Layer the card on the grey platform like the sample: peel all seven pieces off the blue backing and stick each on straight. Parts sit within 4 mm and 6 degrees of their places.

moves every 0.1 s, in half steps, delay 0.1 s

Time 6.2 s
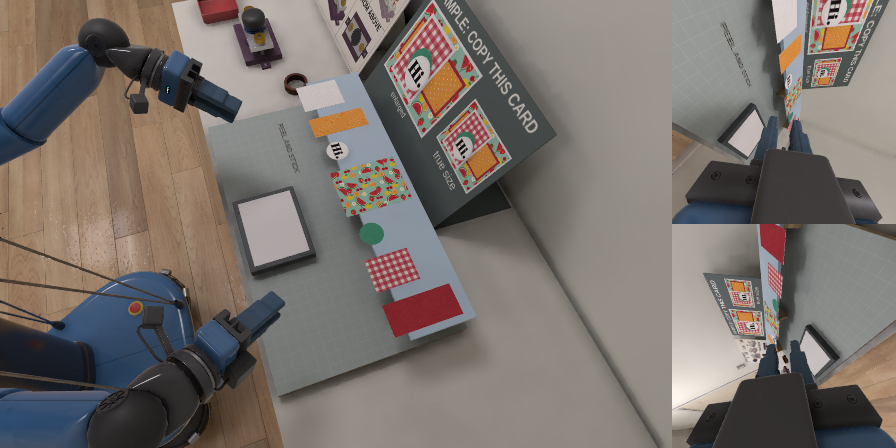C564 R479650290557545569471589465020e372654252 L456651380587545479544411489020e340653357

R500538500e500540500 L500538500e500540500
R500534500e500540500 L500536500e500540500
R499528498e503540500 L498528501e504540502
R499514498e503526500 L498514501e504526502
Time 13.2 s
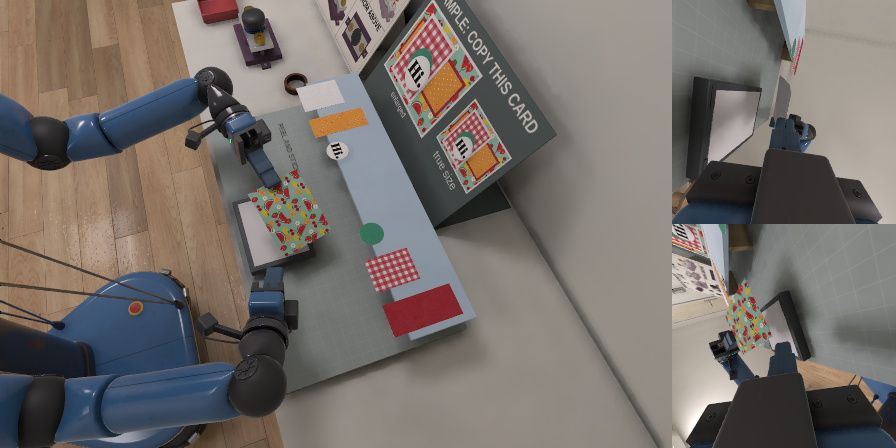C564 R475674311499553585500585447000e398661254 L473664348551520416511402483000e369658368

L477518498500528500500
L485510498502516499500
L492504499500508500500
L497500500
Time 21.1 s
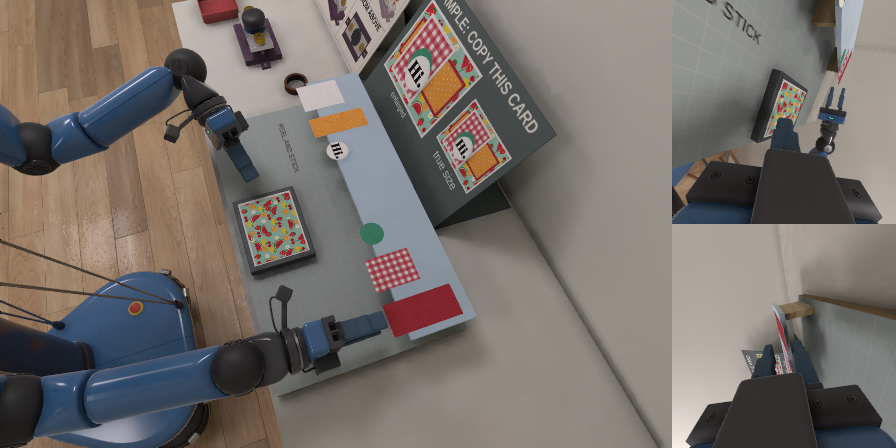C564 R521670288593517532484599494028e387664255 L462674359551553432532415457000e361661366

R506500500
R511500504
R519500507
R526500509
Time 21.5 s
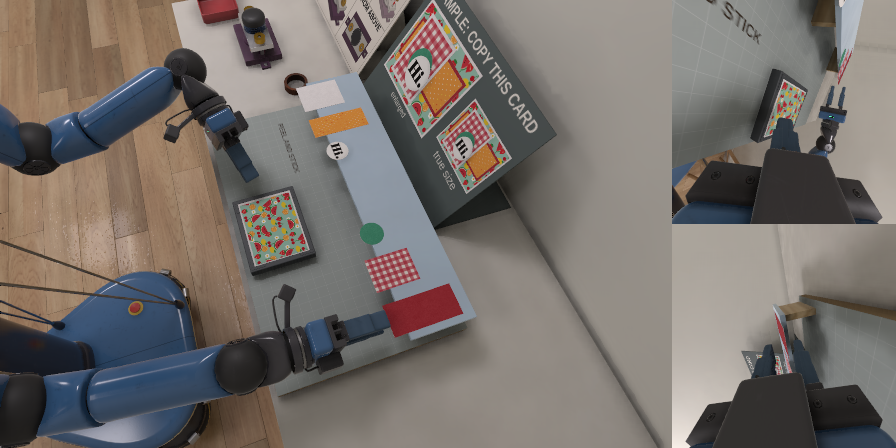C564 R522670288593517532484599494028e388664255 L461674359551553432532415457000e361661366

R522500507
R515500505
hold
hold
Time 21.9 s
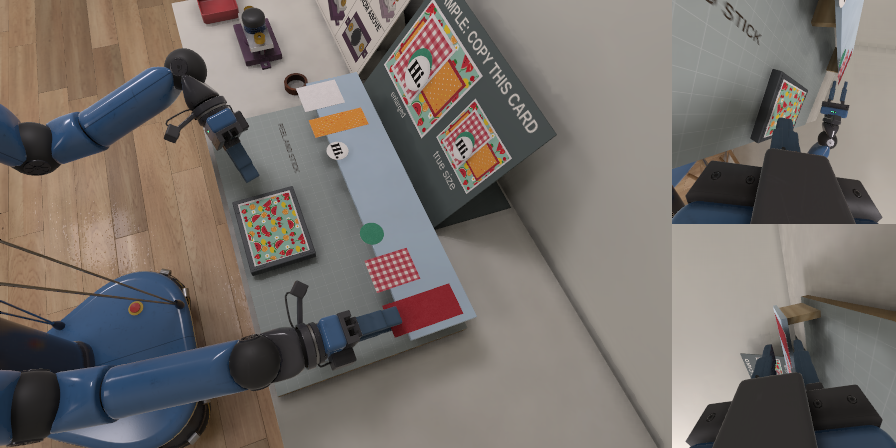C564 R527670290593517532484599494028e393662256 L462674359551553432532415457000e361661366

R499498498500500500472
hold
hold
hold
hold
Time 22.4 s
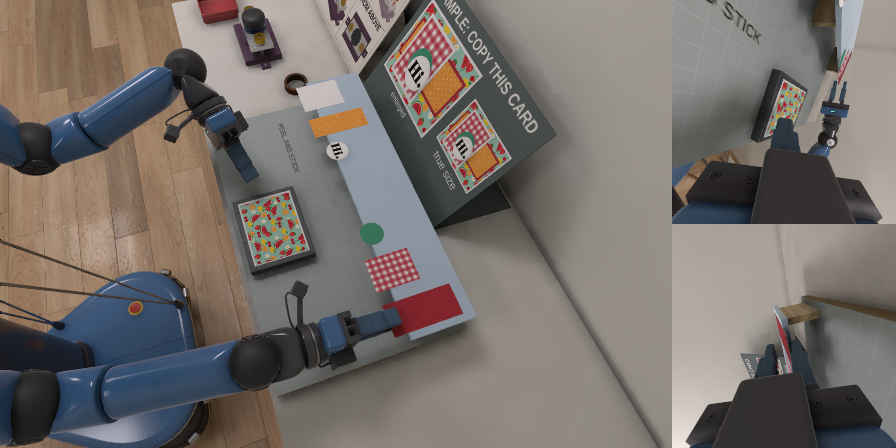C564 R527670290593517532484598494015e393662256 L462674359551553432532415457000e361661366

hold
hold
hold
R501494502500500503500
R501486502498500507500
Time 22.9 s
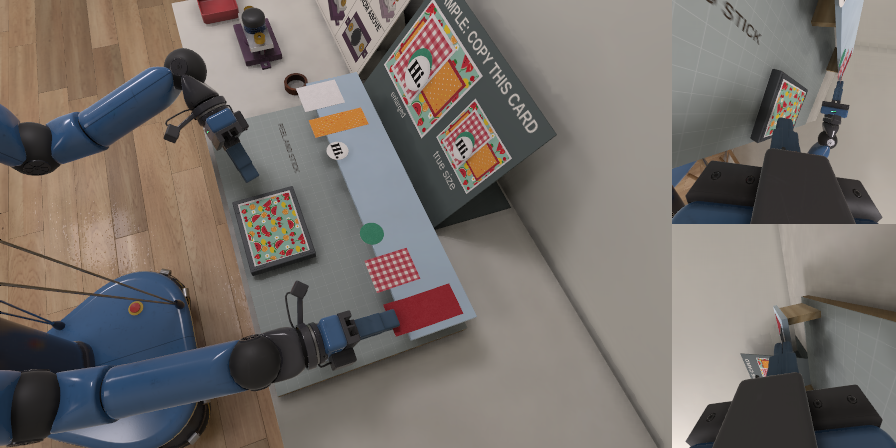C564 R527670290593517532484599494000e393662256 L462674359551553432532415457000e361661366

R503474503495498512500
R502468506495496515500
R489472512496488511500
R475478520498478507500
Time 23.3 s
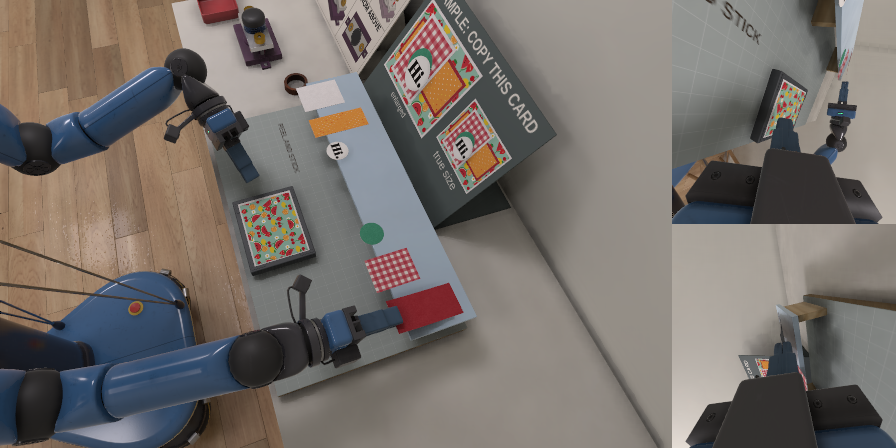C564 R527665290591526532476597492000e396662257 L462674359551553432532415457000e361661366

R466484525500470503500
R461490529502464499500
R458496531503462497500
R458498531504462499500
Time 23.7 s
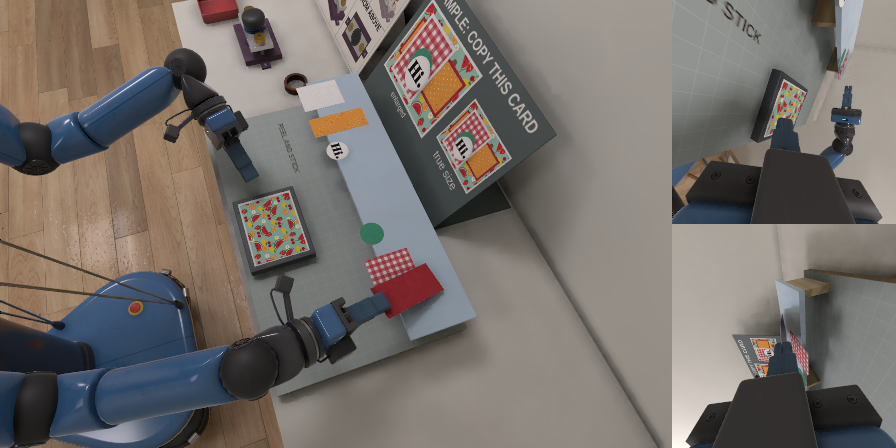C564 R520662296582528550476596486000e395662255 L461674359551553432532415457000e361661366

R457498530503462500500
R457498530502464499500
R458500531502464499500
R460500530503462500500
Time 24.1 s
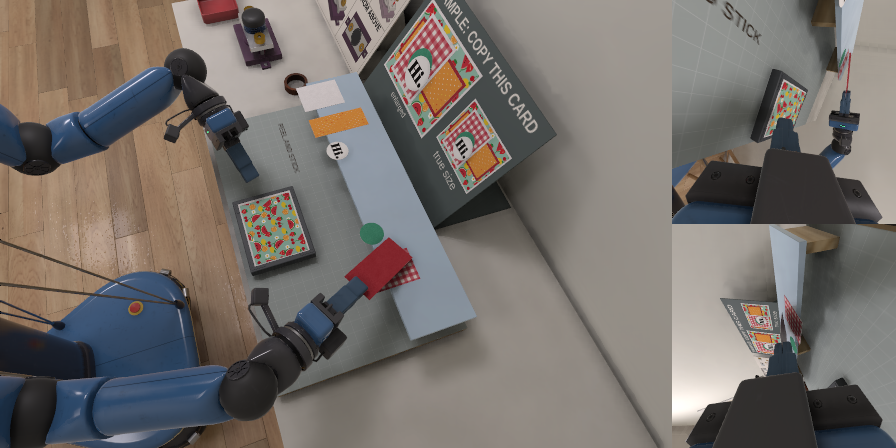C564 R511661302565526572481596482000e395662254 L462674359551553432532415457000e361661366

R460500530504462499500
R458500528503464497500
R458500528502464499500
R458504531503462500500
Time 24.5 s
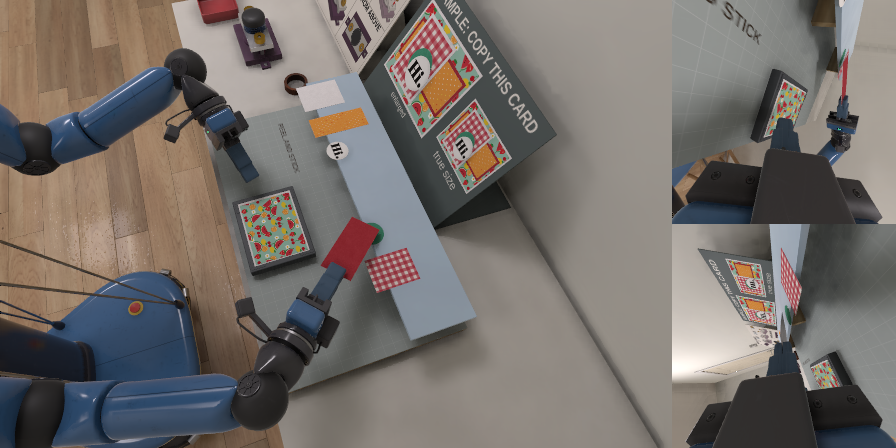C564 R502661309542524587488597479000e398661253 L462674359551553432532415457000e361661366

R458510531503462500500
R457516530502464499500
R457520530502464499500
R458524531503462500500
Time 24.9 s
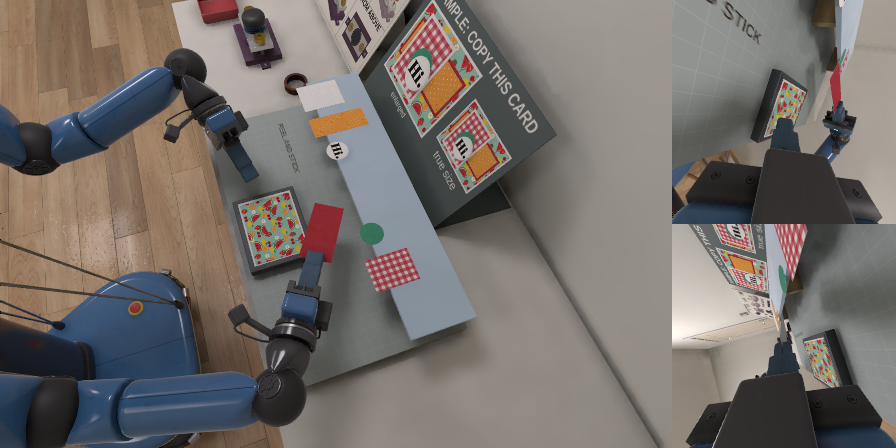C564 R492663316516522596495598479000e403659254 L462674359551553432532415457000e361661366

R458524531502462499500
R458526528502464499500
R458526528502464499500
R461522529502466499500
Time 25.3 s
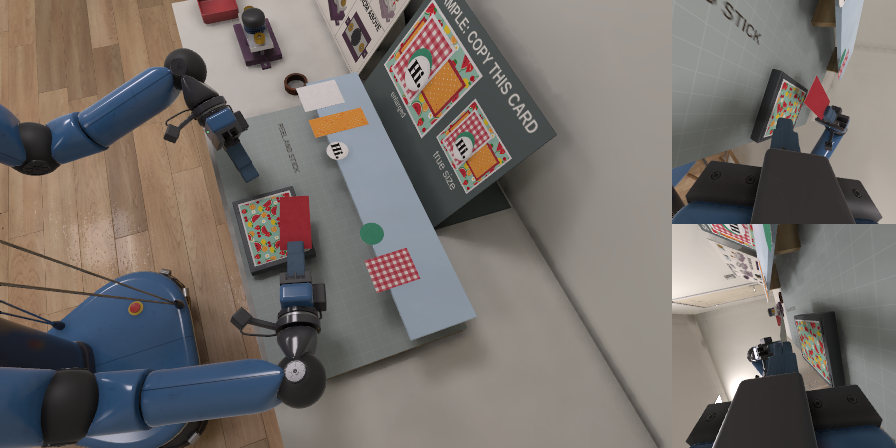C564 R483669323489520597502598480000e410656256 L462674359551553432532415457000e361661366

R470516521502474499500
R481510511500482500500
R490504506
R497502503500498500500
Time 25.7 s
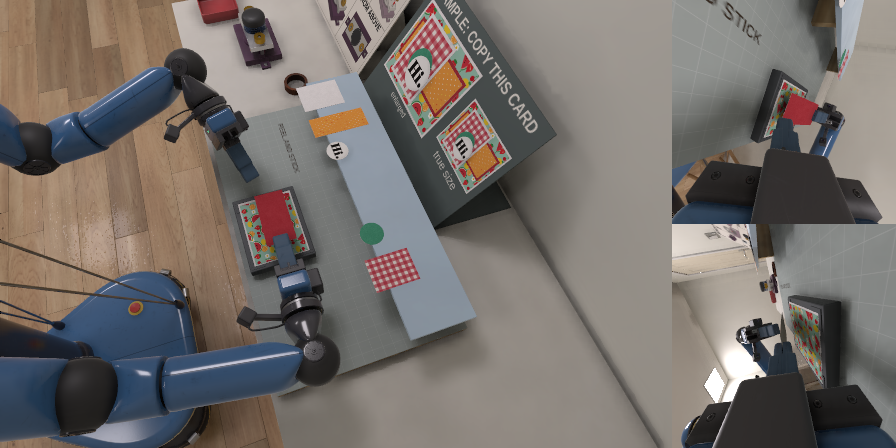C564 R477673327470519593506598482000e416652259 L462674359551553432532415457000e361661366

R500500500
hold
hold
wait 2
R500500500
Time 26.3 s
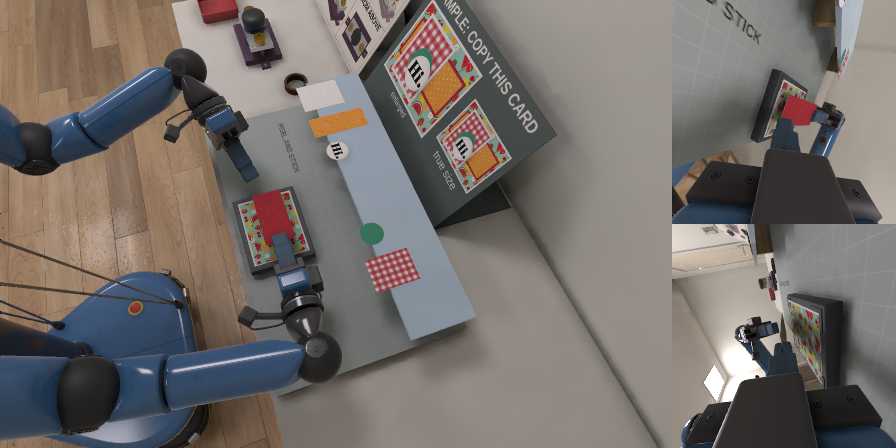C564 R476673328469519593506598482000e416652260 L462674359551553432532415457000e361661366

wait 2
R502504499 L505502493
R502510496497500500500 L511506485
R502518496496500498500 L520508472
R502522496495498497500 L528512462
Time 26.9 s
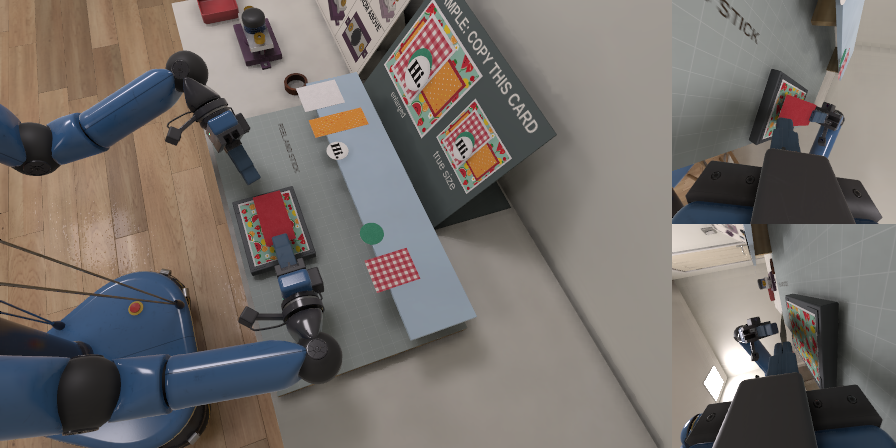C564 R476674327469520593506598481000e417652260 L463675357551553432532415457000e362661366

R502520496493498498500 L530514461
R502514496493500498500 L527514464
R500510497 L519514476
R499506498497500500500 L509516486
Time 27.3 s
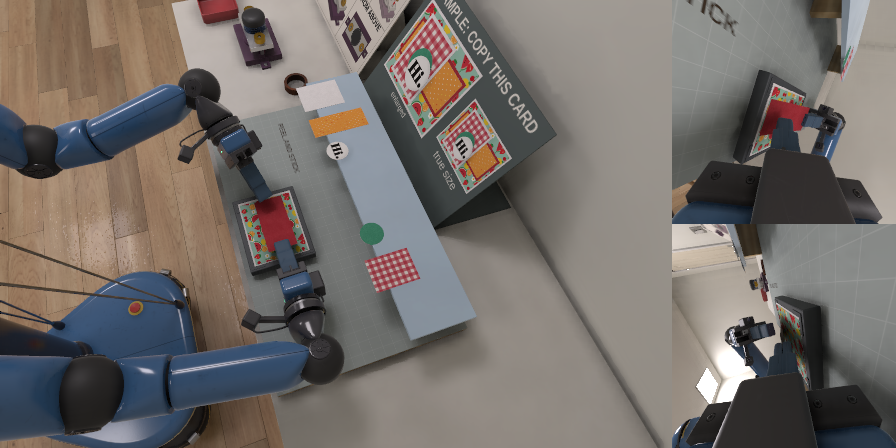C564 R477679327468525592508597477000e418651260 L469678349551553432532415457000e364660364

R499504498497500500500 L502518496
L499518498
L500512500
L500508500
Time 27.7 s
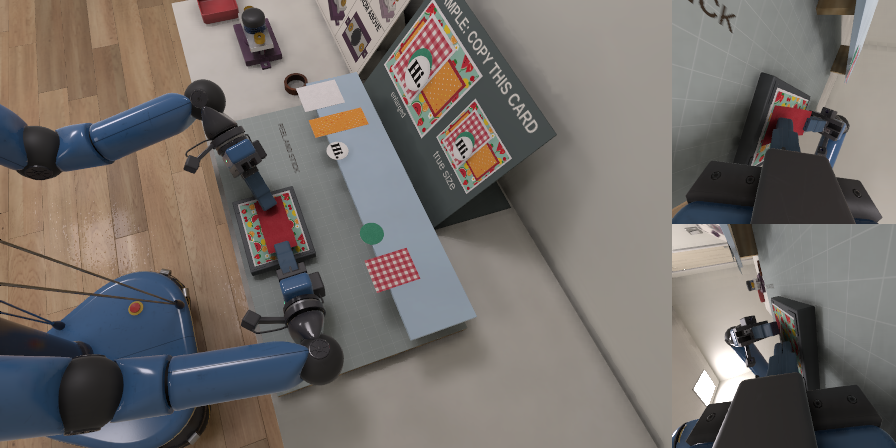C564 R477680326469526591508597475000e418651260 L470681347551553432531415458000e365660363

L500508500
hold
hold
R500500500500500500510
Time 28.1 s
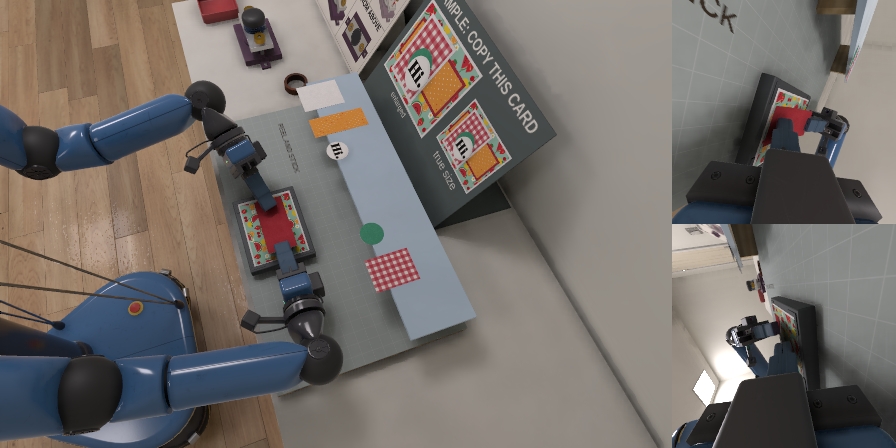C564 R477680326469526591508597475000e418651260 L470682347551552432531415458000e365660363

R500500500500500500509
hold
hold
hold
hold
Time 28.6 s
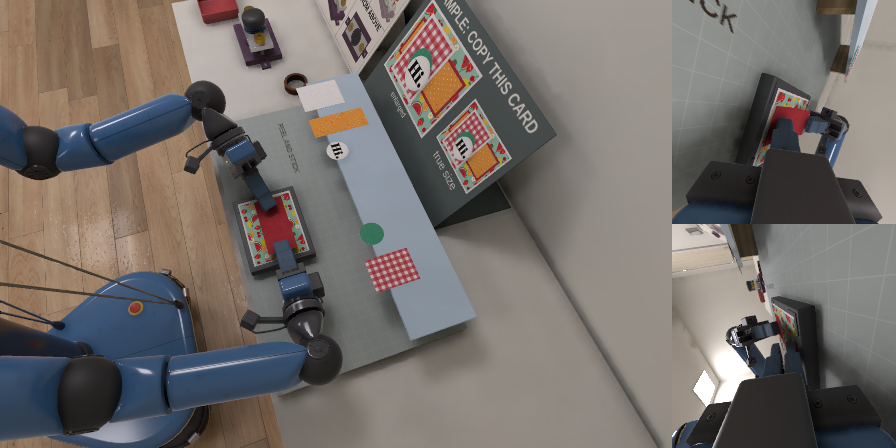C564 R477680326469526591508597475008e417652260 L470682347551552432531415458000e365660363

R502498499
R505498493
R507500483
R509500477
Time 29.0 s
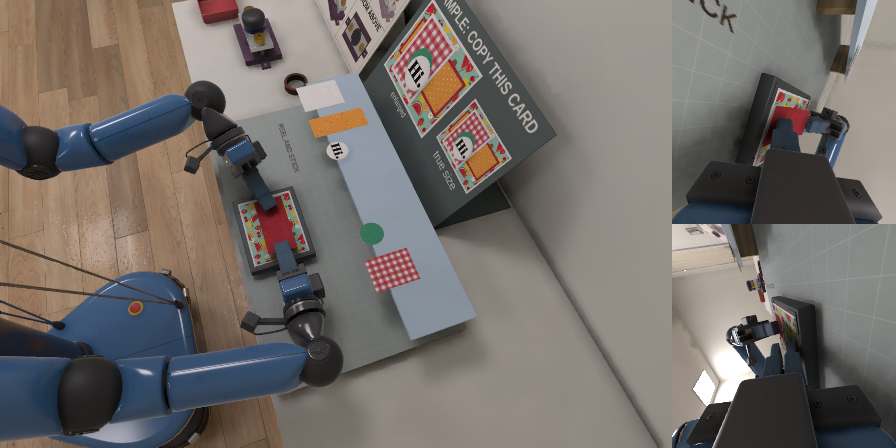C564 R477679325469526591508597475008e418651259 L470682347551552432531415458000e365660363

R510500475
R509498479 L500506500
R505498488 L500500500
L500492500
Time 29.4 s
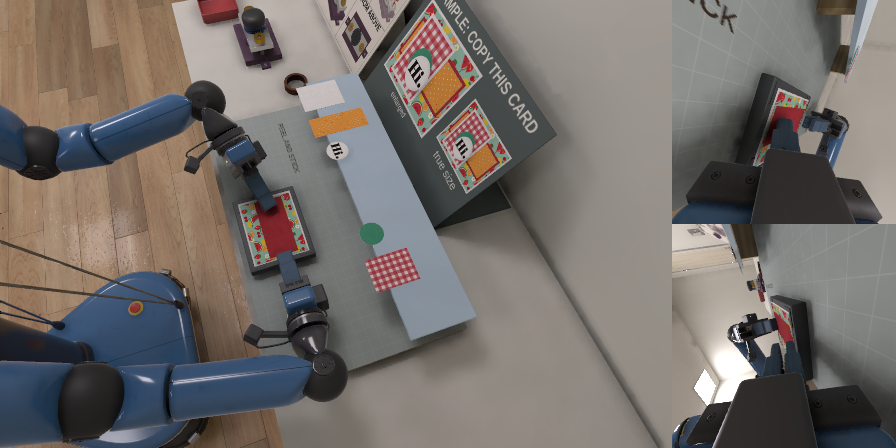C564 R479679320469526591508597475008e419651258 L470682347551552432531415458000e365660363

L503486492
R500500500 L507486478
L509494465
L513502457
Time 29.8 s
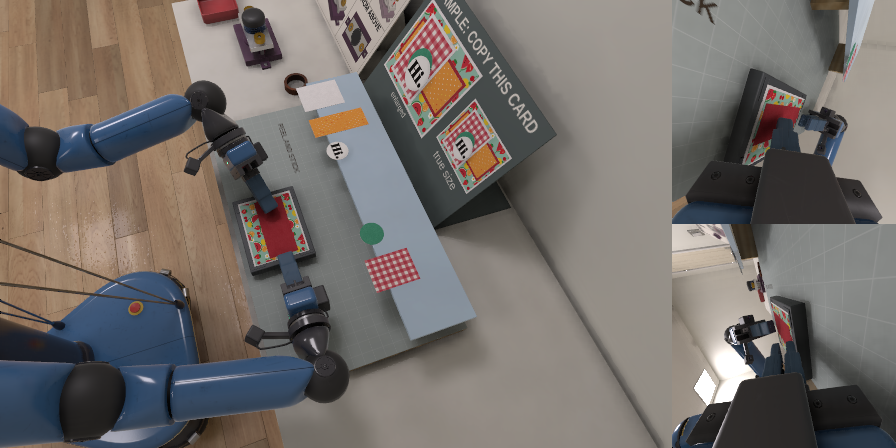C564 R479679320469526591508597475008e419651257 L471679344551553432532415458000e365660363

L513508463
L507512478
L503514492
L502510499
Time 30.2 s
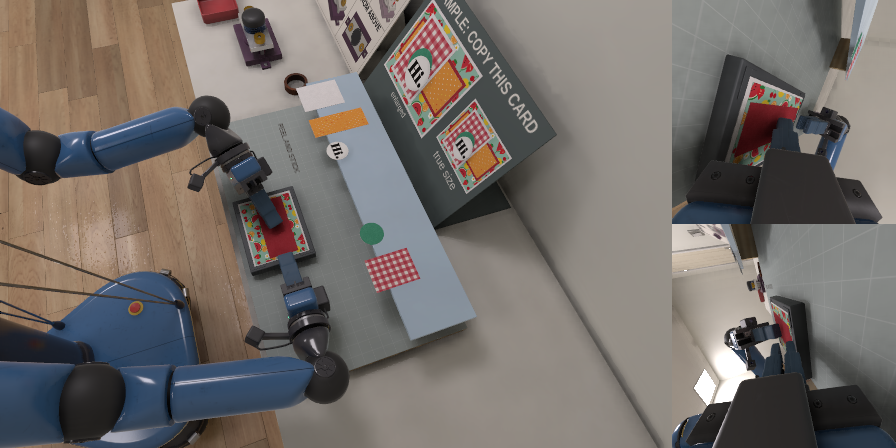C564 R479679320469526591508597475008e419651257 L474681337551553432532415457000e366660361

L498508501
hold
hold
hold
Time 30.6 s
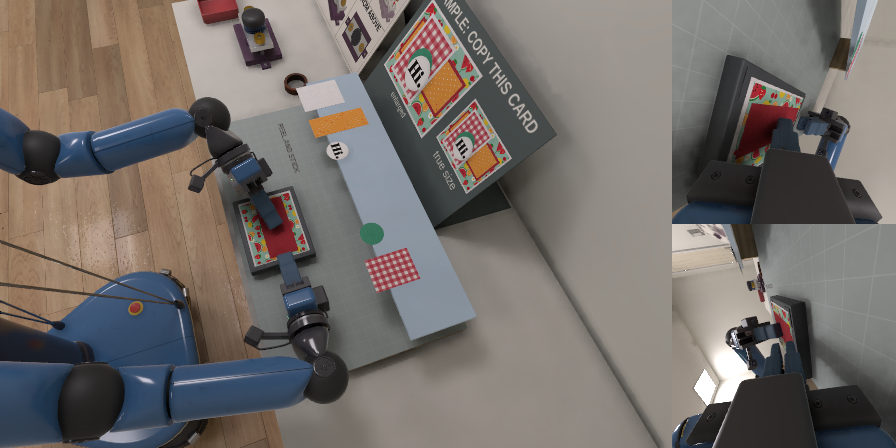C564 R479679320469526591508597475008e419651257 L474682337551552432531415458000e366660361

R500496500 L500504500
R499492498497504500492 L498496501
R499488496490510498500 L500484506500496500500
R495486491483516496500 L503472513500490497527
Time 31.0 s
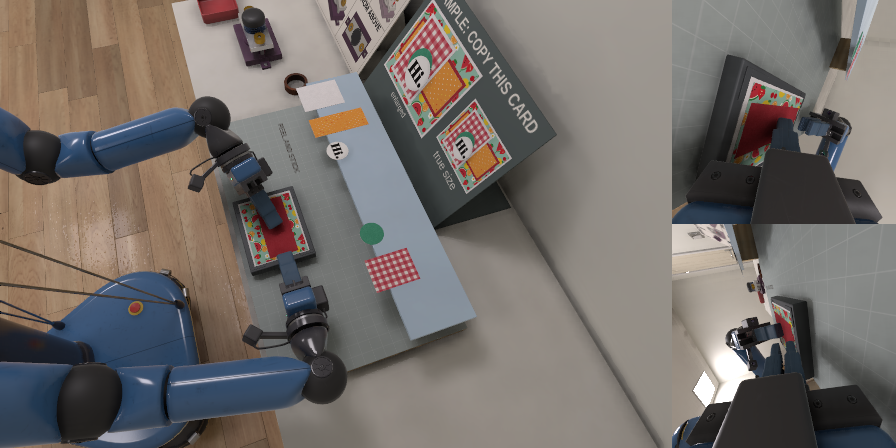C564 R479678320471528591508596473008e418652257 L474681338551553432532415458000e366660361

R491486489480522496500 L507466526498482494500
R488488489478524496500 L507468539498474491500
R489490488478524496500 L510478545496468490500
R492490488479524497500 L514486546496466490500
